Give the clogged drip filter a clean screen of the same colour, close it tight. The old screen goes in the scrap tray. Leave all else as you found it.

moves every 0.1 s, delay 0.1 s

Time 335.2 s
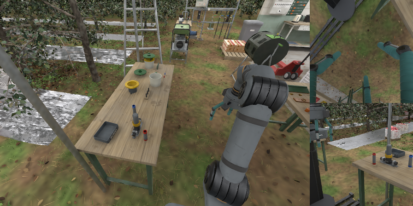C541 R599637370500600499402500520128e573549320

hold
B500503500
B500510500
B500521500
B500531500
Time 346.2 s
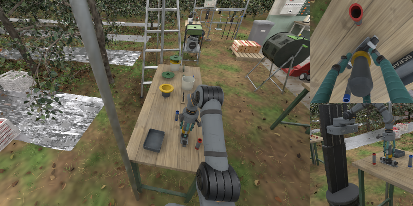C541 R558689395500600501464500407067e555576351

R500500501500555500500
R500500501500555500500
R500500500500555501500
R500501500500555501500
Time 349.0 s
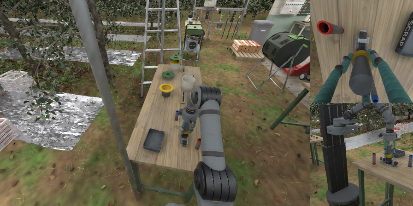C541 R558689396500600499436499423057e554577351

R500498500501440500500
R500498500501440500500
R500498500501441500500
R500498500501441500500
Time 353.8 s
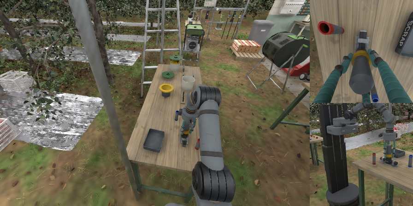C541 R558689395500600499427499431057e553577351

R500498500501440500500
R500498500501440500500
R500498500502440500500
R499498500502441500500
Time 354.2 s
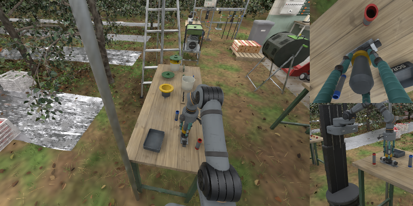C541 R558689396500600499520499402057e556577351

R499498500501441500500
R499498500501444500500
R499498500501464500500
hold
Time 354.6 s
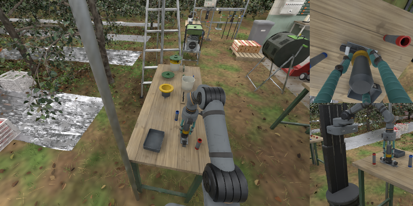C541 R558689396500600499582499443057e557578350

hold
hold
R499498500501502500510
R499498500501508500500
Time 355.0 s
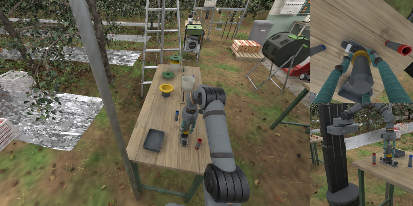C541 R558689396500600499588499452057e557577350

R500498500501528500500
R501500500500548501500
R501501500500558501500
R500501500500559500500
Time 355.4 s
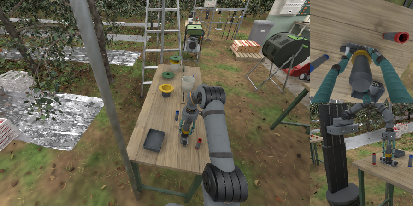C541 R558688396500600500563500422067e557577350

R500500500500559500500
R500500500500559500500
R500500500500559501500
R500500500500559501500
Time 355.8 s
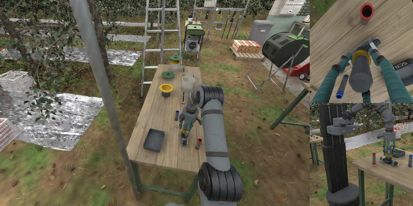C541 R558688396500600500480500402067e555576351

R500500500500559501500
R500500500499559500500e492502500
R500500500499558500500
R500501500500559500500
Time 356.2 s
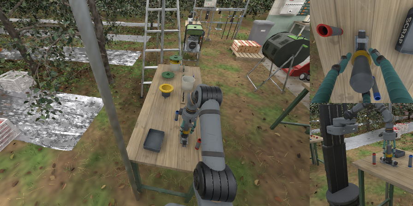C541 R558688396500600500411500454067e553577351

R501501500500559500500
R501500500500559501500
R500500500500559501500
R499500500500559500500
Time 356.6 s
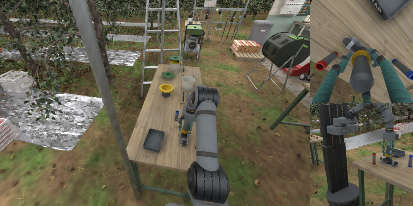C541 R558689396500600500413500550067e551578350

R499500500500558500500
R500500500500558500500
R501500500500559500500
R500500500500559500500
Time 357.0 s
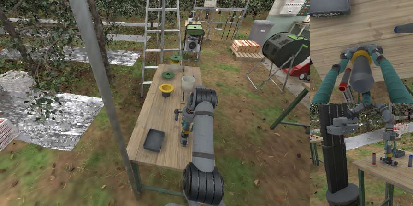C541 R558689396500600500483500599067e549579350

R500500500500559501500
R500501500500555501480
R500501500500536500500
R500500500500512499500
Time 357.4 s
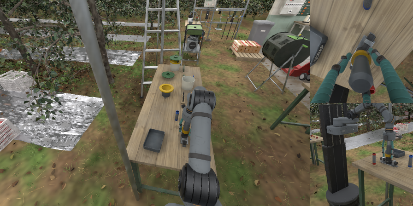C541 R558689396499600500556500583067e548580349

R500499500500481499500
R500499500500457500500
R500499500500446500500
R500499500500445499500
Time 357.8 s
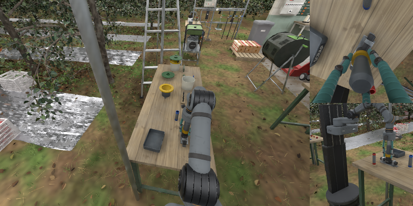C541 R558689396500600500530500596057e548579349

R500499500500445499500
R500499500500445499500
R500499500501445499500
R500499500501446499500
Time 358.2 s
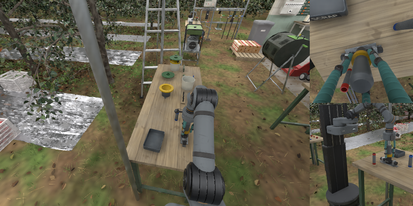C541 R558689396499600500449500586057e551578350

R500499500501445499500
R500499500501445499500
R500499500502445499500
R500499500502445499500
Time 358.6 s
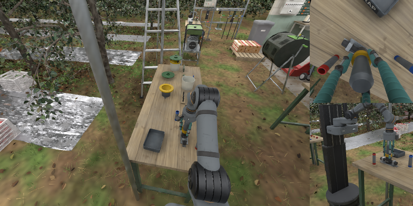C541 R558689396499600499405500531057e552578351

R500499500501445499500
R500499500501445499500
R500498500501445499500
R500498500501446500500
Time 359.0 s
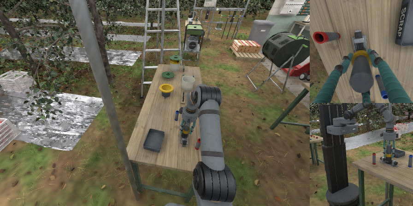C541 R558688396500600499419499442057e554577351

R500498500501446500500e500497497
R500498500502445500500
R500498500502445500500
R500498500501445500500
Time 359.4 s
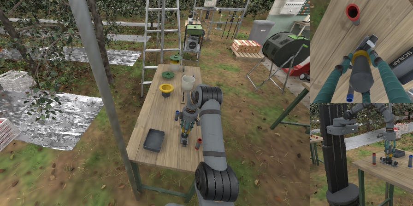C541 R558688396500600499487499401057e555576350

R500498500501446500500
R500498500501449500500
R500498500501468500500
R500499499501488500500
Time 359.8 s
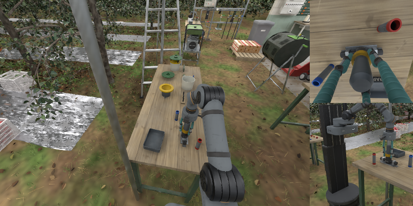C541 R558688396500600500554500416057e556576350

R500500500500498500500
hold
hold
R500500500500477500500
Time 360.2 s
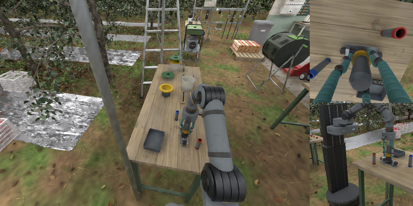C541 R558687396500600500562500422057e556576350

R500500500500458500500
R500500500500469500500
hold
hold
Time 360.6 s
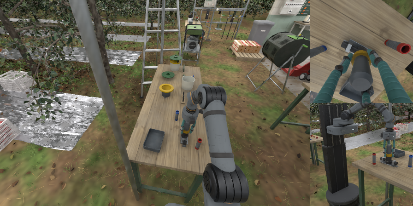C541 R558687396500600500588500452057e557577350

R500500500500500500500
hold
hold
R500501500
R500502500500500500510
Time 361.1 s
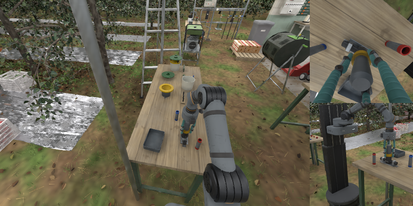C541 R558688396500600500588500453057e557577350

hold
hold
hold
hold
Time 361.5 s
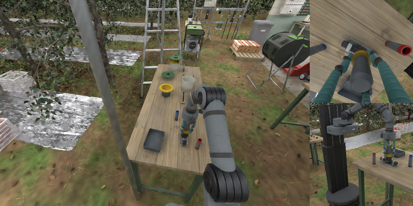C541 R558688396500600500588500453057e557577350

hold
hold
hold
R500499500500502500500
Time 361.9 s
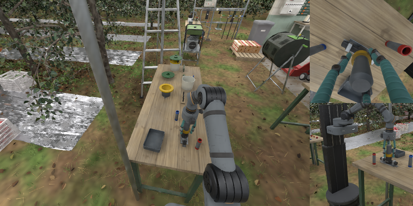C541 R558688396500600500588500453067e557577350

R500491500500512500500
R500482500500522500500
R500477499500526500500
R500479499500524500466
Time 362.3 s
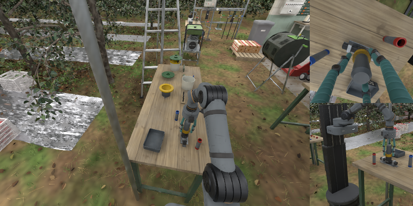C541 R558683396500600500576500435067e557574349

R500487500500515500500
R500495500
hold
hold
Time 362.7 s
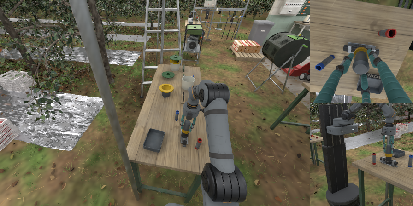C541 R558678396500600500563500422045e556571347

hold
hold
hold
hold
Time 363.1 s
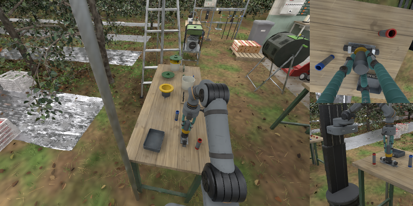C541 R558678396500600500563500422040e556571347

R500488500500500500490
R500474500
R500459500
R499451499
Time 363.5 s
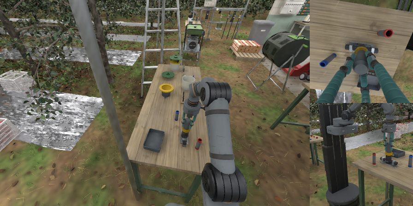C541 R558668396500600501563501422040e556566343

R497445499
R492445497
R475461490
R457481484
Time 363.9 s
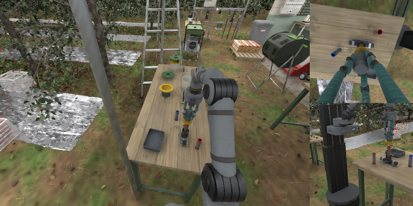C541 R555648395500600501563501422040e555560338

R449504482
R454523485
R473542491499500501500
R490553497
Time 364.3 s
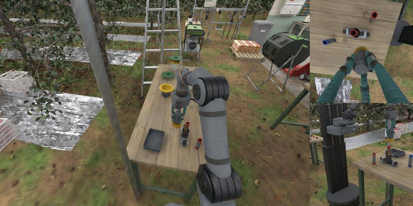C541 R536655388501600500563499422040e544557335

R500556500
R501553501
R501545500
R501535500
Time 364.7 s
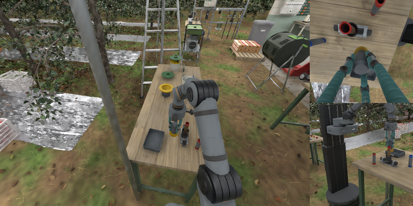C541 R535676388500600499563500422040e542564341

R501520500
hold
hold
hold
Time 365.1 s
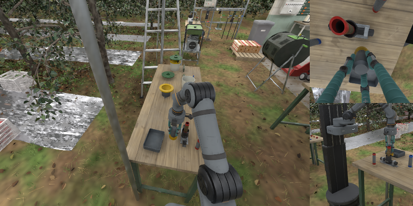C541 R535683388500600500563500422040e542569345

hold
R500511501
R500522501
R500525500
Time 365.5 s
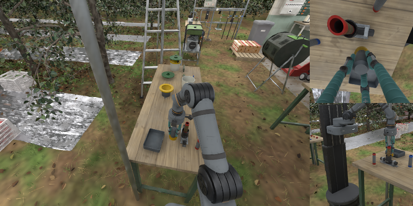C541 R535686388500600500563500422040e542570346

R501520500
R501515500
R500510500
R500506500
